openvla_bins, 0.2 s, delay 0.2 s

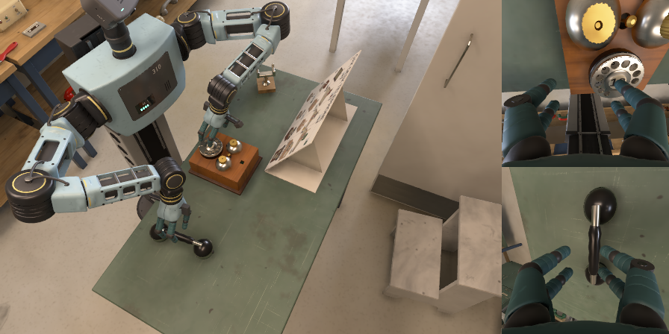R -227 187 1072, -8 77 64, 37 -57 73, 40, tips 19 -28 131, 19 28 131, -19 28 131, -19 -27 131. L -128 -122 1241, -21 46 86, -48 72 -50, 81, tips 18 49 131, 19 -48 131, -19 -48 131, -19 48 131. Base. Camera 1953, -5 -53 -85

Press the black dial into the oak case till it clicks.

128 128 128 128 128 128 93 128 128 128 128 128 128 128 128 128 128 128 128 127 127 127 128 128 128 177 128 128 128 128 128 128 128 128 128 128 128 128 128 128 128
